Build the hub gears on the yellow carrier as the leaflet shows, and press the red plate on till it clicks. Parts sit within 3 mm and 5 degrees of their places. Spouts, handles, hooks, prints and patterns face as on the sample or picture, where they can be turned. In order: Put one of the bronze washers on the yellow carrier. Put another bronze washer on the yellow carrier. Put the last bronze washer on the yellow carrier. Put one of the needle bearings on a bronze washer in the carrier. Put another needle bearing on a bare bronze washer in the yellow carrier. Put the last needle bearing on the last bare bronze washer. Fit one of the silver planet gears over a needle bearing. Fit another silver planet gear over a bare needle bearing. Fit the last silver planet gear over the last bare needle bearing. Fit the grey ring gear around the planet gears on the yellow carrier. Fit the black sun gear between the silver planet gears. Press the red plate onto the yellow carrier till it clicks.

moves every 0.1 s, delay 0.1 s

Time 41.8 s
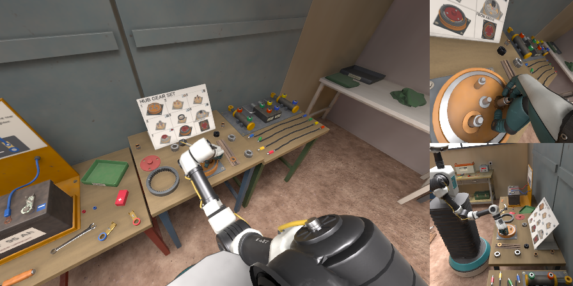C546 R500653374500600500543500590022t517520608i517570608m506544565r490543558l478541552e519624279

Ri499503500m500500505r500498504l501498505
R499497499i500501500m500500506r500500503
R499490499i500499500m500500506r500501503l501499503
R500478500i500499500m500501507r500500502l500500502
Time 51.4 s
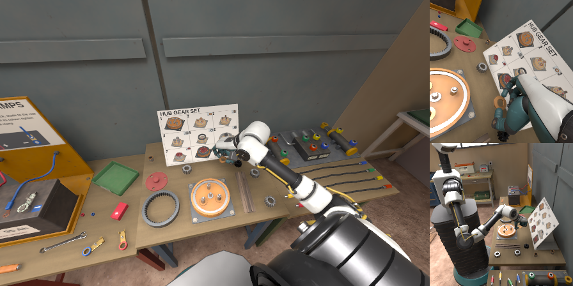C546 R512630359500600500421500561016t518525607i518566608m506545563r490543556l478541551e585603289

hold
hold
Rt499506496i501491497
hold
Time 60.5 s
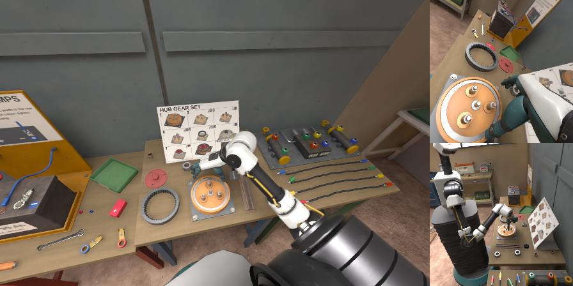C546 R499635338500600499401500515096t515488623i523606624m507606625r490541566l479539560e572616282

R509491510499499500500i500485501
R516489522498502499500t500513500m500488500
R523488533497509500500t500511500i500491499m500488500
R526490539496515500500t500514500i500488500m500488500
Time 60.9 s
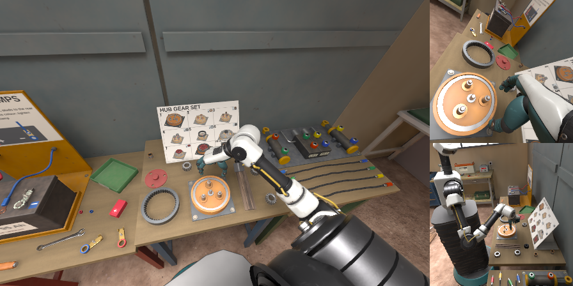C546 R504632344500600498402501518072t515505624i523591625m506592625r490541566l479539560e578610287

R527492540495517500500t500513500i500487500m500488500
R524493539496518501500t500504500i500495500m500489500
R524494538497519501500t500502500i500495500m500495500
R525495536497519501500t500498500i501500500m499500500
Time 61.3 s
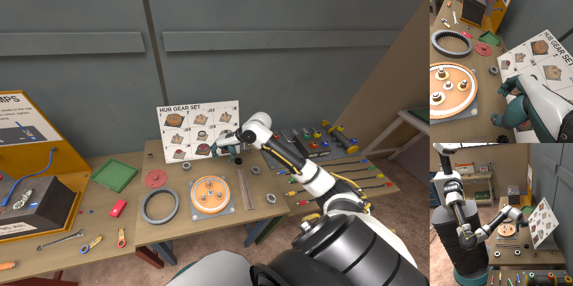C546 R515629361498600491409502541046t515517624i523578625m506577625r490541566l479539560e588596295

R526495535497518501500t500506500i500496500m500499500r500500499l500500499
R527494535498518501500t500502500i500498500m500498500r500499500l500501500
R530494535499519501500t500508499i500496500m500495499r500500499l500500499
R534494533499519501500t500501500i500499500m500499500r499500500l500500501
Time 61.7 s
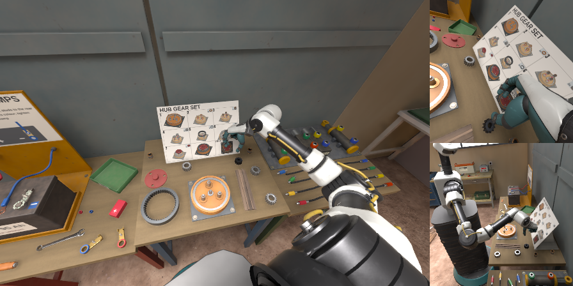C546 R526627375493599488423503563041t515519624i524575625m506576625r490540566l479539559e590590299

R537493532500519501500t500499500
R539493530501519500500i500501500
R541494529501519500500
R539496528501518500500r501500500
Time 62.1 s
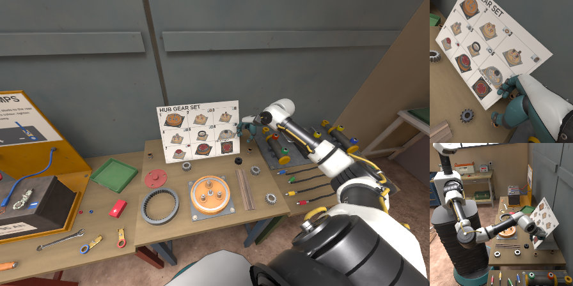C546 R541625389489599490443502582040t515520624i524574625m506575625r489540566l479539560e593582301

R532497528501518500500
R523500530501519500500
R513504530501519500500
R501510531500519500500l500500499
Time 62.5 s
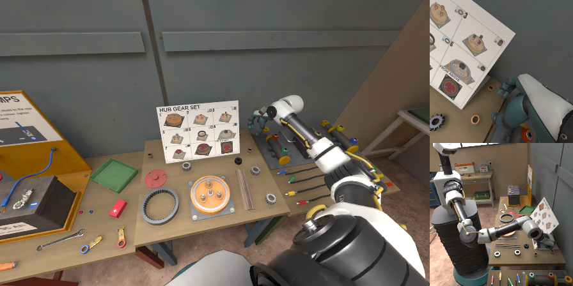C546 R554625402486599494467501594041t515519624i524575625m506575625r490540566l479539560e590584303

R489516532500518501500
R476523528500514501500
R467527521501508501500
R467526513501504501500
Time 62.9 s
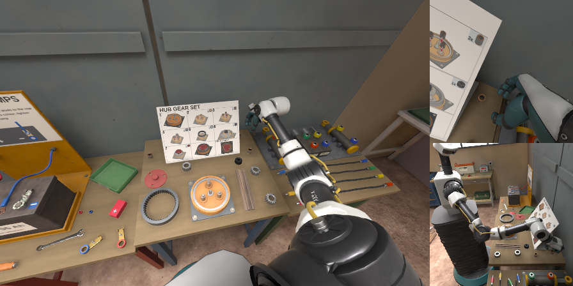C546 R551632413483598497487501599041t515519624i524575625m506575625r491540566l478539559e571595311

R474519507501501501500
R483511503
hold
hold
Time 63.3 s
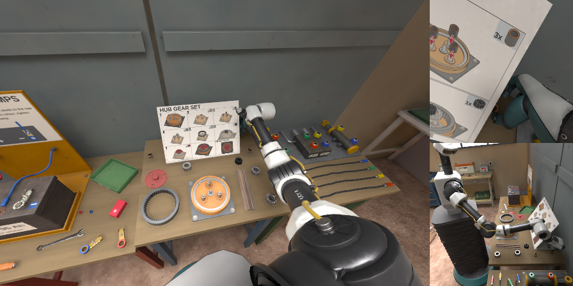C546 R540641418481598498491501600041t515519624i524575625m506575625r491540566l478539559e557599314

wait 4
R500497498
hold
hold
hold
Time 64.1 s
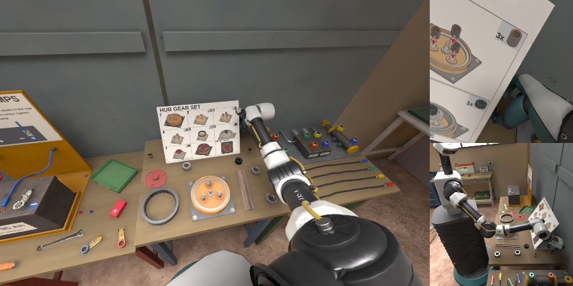C546 R540641418481598498491500600041t515519624i524575625m506575625r491540566l478539559e557599314

R500500497500499503500
R501502496500498506500
R502503496499497507500
R502502497499497507500
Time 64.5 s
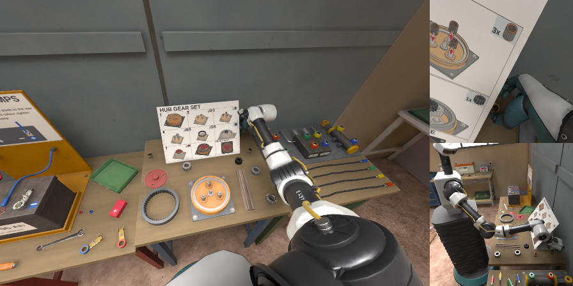C546 R540642417476597497489500599041t515519624i524575625m506575625r491540566l478539559e559599314

R501500498
R500499498500500502500
hold
hold
R499502498500503500500t500505500i500495500m500495500
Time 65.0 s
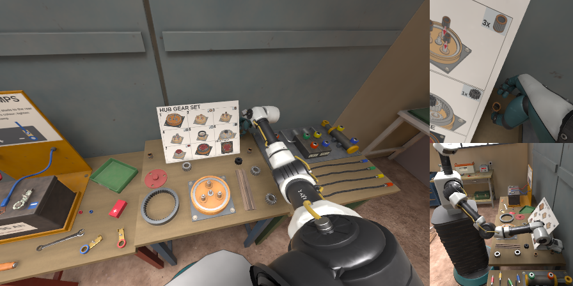C546 R540643417471596496487500599041t515519624i524575625m506575625r491540566l478539559e560598314

R499507499500506500500
R499511499500507500500i500495500m500495500
R499512499500505500500t500504500i500495500m500495500
R499511498t500504500i500495500m500495500
